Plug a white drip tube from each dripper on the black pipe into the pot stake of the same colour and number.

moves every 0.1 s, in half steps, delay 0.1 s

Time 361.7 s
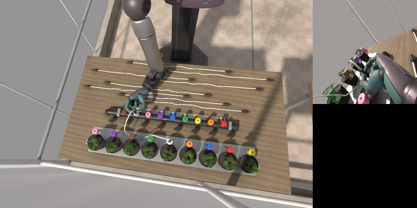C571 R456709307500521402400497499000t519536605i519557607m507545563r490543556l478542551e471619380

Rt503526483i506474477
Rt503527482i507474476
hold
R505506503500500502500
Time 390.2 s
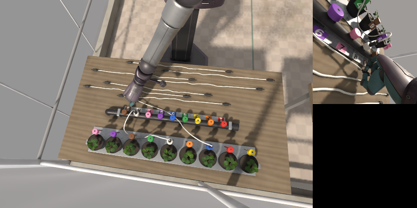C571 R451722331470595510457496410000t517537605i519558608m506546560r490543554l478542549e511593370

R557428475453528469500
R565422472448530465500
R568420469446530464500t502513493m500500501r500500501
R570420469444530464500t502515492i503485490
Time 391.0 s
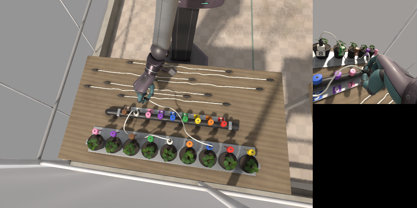C571 R474697319503589455423474442000t517536605i518558608m506546562r490543556l478542550e502574383

R559460477446530464500t502513493i503486491
R561468475444530464500
R572486471444530464500
R581504463444530464500
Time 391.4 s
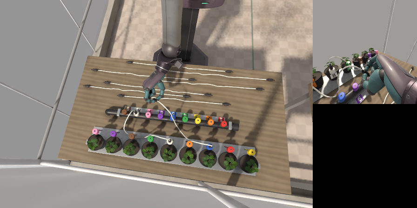C571 R484689314509568428409477466000t517536605i519558608m506546562r490543556l478542550e501578381

R579534464446530464500t502515492i503485490
R568560465446530466500t502513493i503486491
R550574470453526471500t502515492i503485490
R536574470462520475500t502513493i503486492
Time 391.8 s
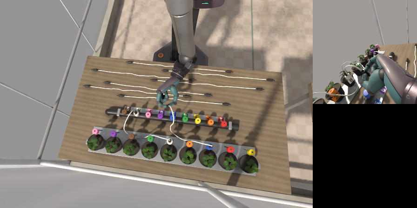C571 R498694306506540409401490489000t517536605i518558608m506546562r490543556l478542550e503598370

R522560470473514482500
R510546472480510487500
R501526482
hold
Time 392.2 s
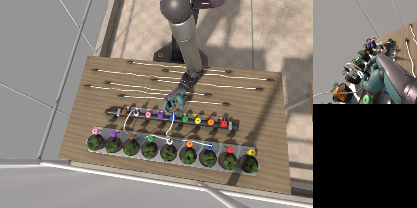C571 R501704301501524403400500499000t517536605i518558608m506546562r490543556l478542550e504613366

hold
R500498502500500500500
hold
hold
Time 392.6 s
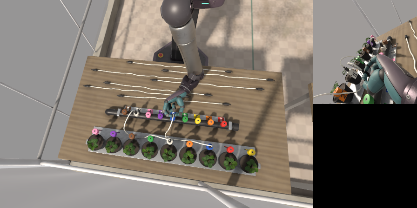C571 R501705300501523403400500499000t517536605i518558608m506546562r490543556l478542550e504613365

hold
R496506503497500496500
R495512505497500494500
R495516505495500495500
R496514503
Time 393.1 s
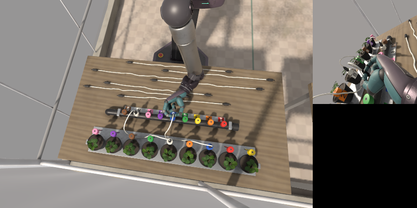C571 R501706300501522402400502499000t517536605i518558608m506546562r490543556l478542550e504615365

R498512502
R498510502
R500508502
R500508502
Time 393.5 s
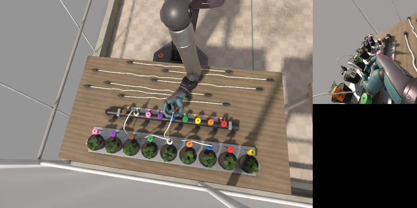C571 R501708300501521402400503499000t517536605i518558608m506546562r490543556l478542550e504617365

R500510502
R501512504t502515492i503485490
Rt502518490i504482488
Rt502521487i504480485
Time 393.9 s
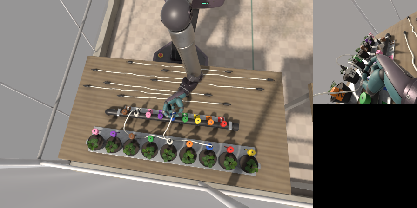C571 R501709301501520402400503499000t518536605i519557608m506546562r490543556l478542550e504619365

Rt503523485i505477483
Rt503525482i505475480
Rt503527479i506473477
hold
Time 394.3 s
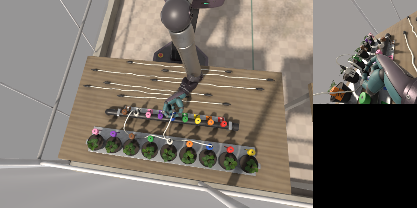C571 R501709300501520402400503499000t519537604i519558607m506546562r490543556l478542550e504619365

Rt503527480
R499506504502500498500
R499508504
R501514504500500500500
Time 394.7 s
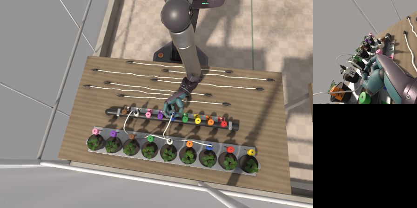C571 R501709300501521402400503499000t519538604i519558607m506546562r490543556l478542550e504618365

R503522504501502506500
R503526504501514508500
R505528505501526508500
R505528505503538506500
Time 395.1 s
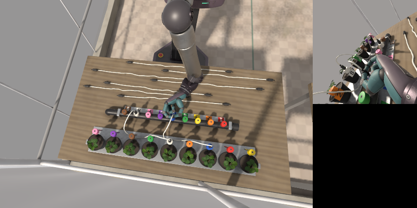C571 R501711300496520402400499504000t520538604i519558607m506546562r490543556l478542550e506622364

R507528505503544504500
R507528503502546502500
R506520501502544502500
R505520503502532500500t501524482
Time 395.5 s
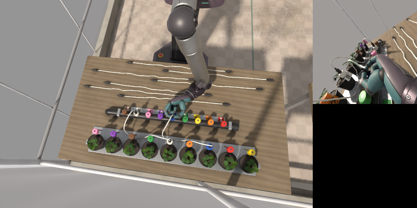C571 R500712300471520406404496528000t521540603i519560607m506546562r490543556l478542550e511629363

hold
hold
hold
R501510506
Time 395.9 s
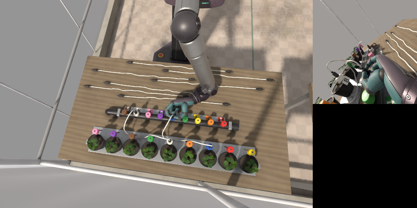C571 R500713300462520410408496538000t522540602i519560608m506546562r490543556l478542550e512631363

R501504504
R498498502
R498492502
hold
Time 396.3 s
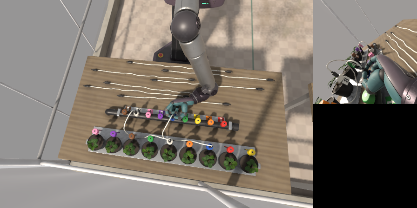C571 R500712300462521410408496538000t521540602i519560608m506546562r490543556l478542550e512630363

R498494502
Rt502520487i506473480
Rt501516490i505476484m500500499r500501499l500500499
Rt501515491i505477485
R498498502t502519488i506475482m500499500l501500500
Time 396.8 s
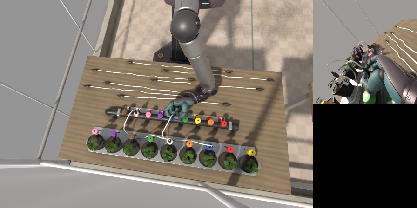C571 R500712300462521410408496538000t520540603i518560608m506545562r490543555l478542550e511629363

hold
Rm500500501r500499501
hold
Rt502517490i505478486
Rt501507496i502490495r500501500
Rt500499500i500500501m500499500r500501499
Rt500497501i500502500
Rt500496501i500504499
Rt500496502
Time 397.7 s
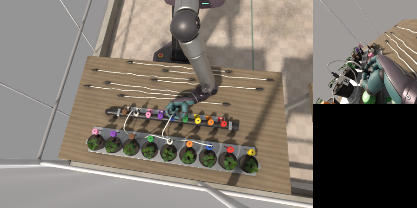C571 R500712300462521410408496538002t520536604i518563609m506544562r490544555l478542550e511629363

Rt500497501i500503499r500499500
Rt499497501m500499504r500499502l500499501
Rt499497501i499500500m500499507r500497504l501498505
Rt499497501i500499500m500498507r500499504l501497505
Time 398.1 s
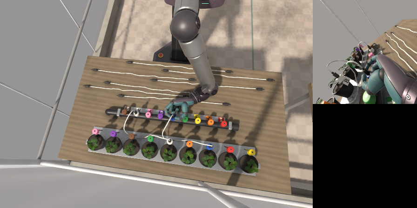C571 R500712300462521410408496538007t519532605i518565608m506543566r490542557l478541552e511629363

Rt499497501m500500506r500497504l501498506
Rm500501505r500499506l500500503
Rm500500502l500500503
Rm500500503
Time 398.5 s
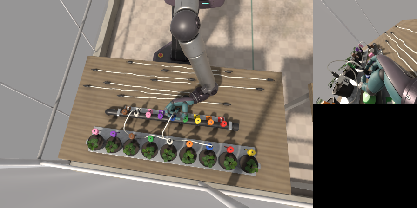C571 R500712300462521410408496538009t518530606i518564608m506543572r490540564l478540557e511629363

Rm500501503r500500502
R504494514l501500501
R511488533m500501503
R517474548511492506500
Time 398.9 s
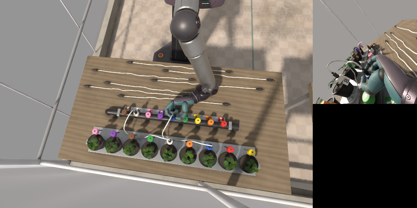C571 R501711303462521410408496538009t518530606i518564608m506544575r490540566l479539559e511628363

R519464556526482512500m500499500
R502460556539470520500m500500499
R482464555546464525500
R455478549551462529500
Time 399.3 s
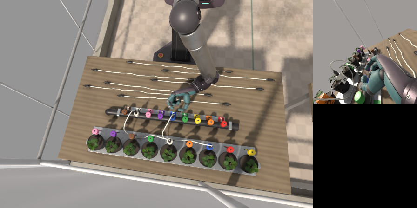C571 R503706311472535411404481522009t518530606i518564608m506544574r490540566l479539559e510616364

R434490542553462528500
R419500537553462528500
R410504534553462528500
R408508532553460528500
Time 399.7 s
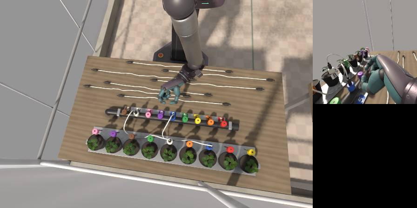C571 R491706318484558420408462491009t518530606i518564608m506544574r490540566l479539559e504603368

R406508533553460528500
R406508533553460528500
R408508532553462528500
R408508532553462528500
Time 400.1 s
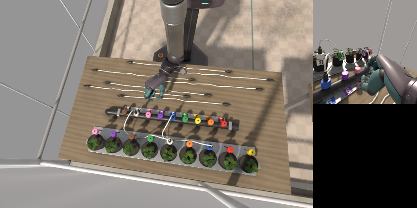C571 R475708324489579439422456456009t518530606i518564608m506544574r490540566l479539559e500594372

R407508530553462528500
R407508530553460528500
R407508530553460528500
R407508530553460528500
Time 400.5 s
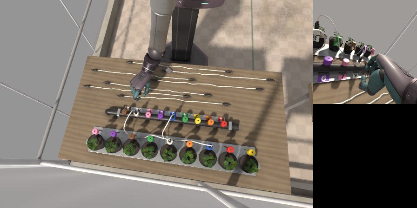C571 R459711330486592464443463427009t518530606i518564608m506544574r490540566l479539559e496588376

R407510530553462530500
R411510530551462531500
R415510527551462529500
R423514526546466525500
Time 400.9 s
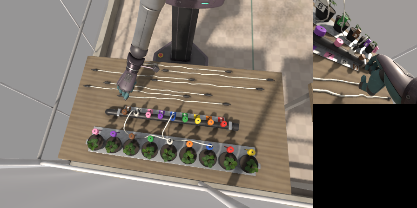C571 R443713335474596489468481407009t518530606i518564608m506544574r490540566l479539559e493587378

R431518523539472520500
R446526518529478516500
R459530510520484511500
R477524506
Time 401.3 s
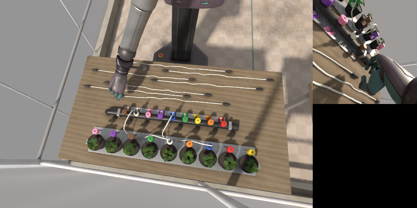C571 R431718339464593505485499401009t518530606i518564608m506544574r490540566l479539559e488590378

R490512502505496503500
hold
hold
hold
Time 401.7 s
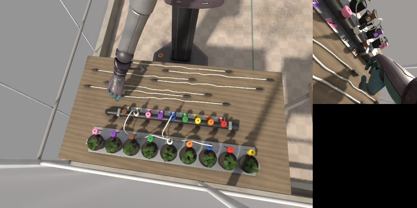C571 R430719339463593505486500401009t518530606i518564608m506544574r490540566l479539559e488591378

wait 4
R502500502
hold
hold
R502498502
hold
hold
R502514500500498500500
R504528499500496500500
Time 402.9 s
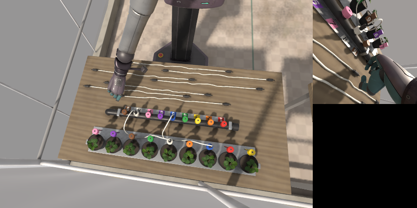C571 R430719339463593505485500401009t518530606i518564608m506544574r490540566l479539559e488592378

R506540499500494500500
R506538499
R504534499
R502530502500498500500
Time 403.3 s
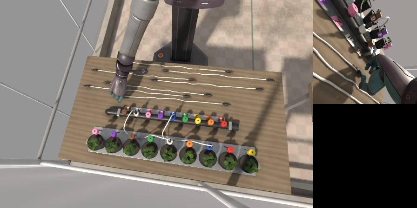C571 R431725338463593504488500401009t518530606i518564608m506544574r490540566l479539559e487598375

R500524502
R500520502
R500512500
hold
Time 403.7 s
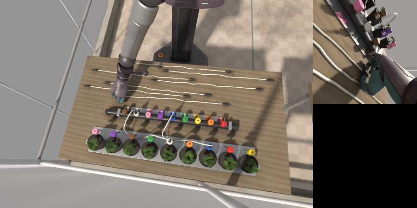C571 R431730338463593504489500401009t518530606i518564607m506544574r490540566l479539559e487601374

hold
Ri499501501
Rt499505501i500496501
hold
Rt500504500
